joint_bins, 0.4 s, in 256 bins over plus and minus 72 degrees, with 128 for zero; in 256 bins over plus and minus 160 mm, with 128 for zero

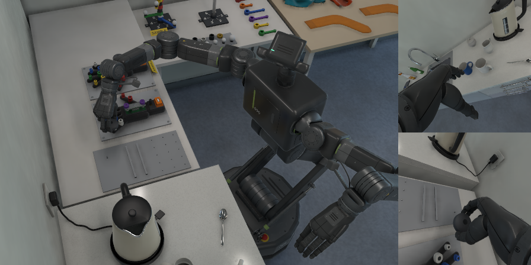R joints 92 56 -74 76 99 -67 -24, 592 -324 981, 2 1 -100, 75 66 2, 46, tips 15 15 125, 24 76 125, 6 76 125, -10 41 57, -22 41 52. L joints 33 105 11 95 105 -91 8, 353 503 1199, 0 0 -100, -100 0 0, 96, tips 15 12 123, 21 -106 124, 4 -106 125, -13 -107 122, -28 -104 102. Torso joints 242. Base. Camera 914 705 2250, -37 -50 -78, -83 55 4

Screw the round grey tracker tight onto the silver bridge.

124 155 131 152 135 127 126 82 128 128 128 128 128 128 128 128 128 128 129 127 128 129 127 128 128 128 128 128 128 128 255 128 128 128 128 128 128 128 128 128 128 128 128 128 128 128 128 128 128 128
